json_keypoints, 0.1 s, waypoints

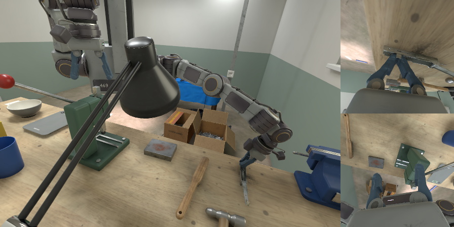R 364 -50 1250, 0 0 -100, 0 -100 0, 72. L 407 460 927, -19 -32 -93, 85 -52 0, 0. Base. Camera 821 78 1356, -88 17 -44, 17 98 5
{"right": {"points": [364.3, -49.8, 1370.3, 364.4, -3.7, 1250.4, 364.5, -95.7, 1250.3]}, "left": {"points": [430.3, 498.1, 1038.1, 415.6, 454.7, 926.8, 398.5, 465.2, 926.7]}, "base": [0.0, 0.0, 0.000]}

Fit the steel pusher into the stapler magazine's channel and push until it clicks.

{"right": {"points": [364.6, -50.4, 1370.1, 364.6, -4.4, 1250.1, 364.7, -96.4, 1250.1]}, "left": {"points": [428.3, 495.9, 1033.1, 413.7, 452.6, 921.8, 396.6, 462.9, 921.8]}, "base": [-0.2, 0.5, 0.000]}
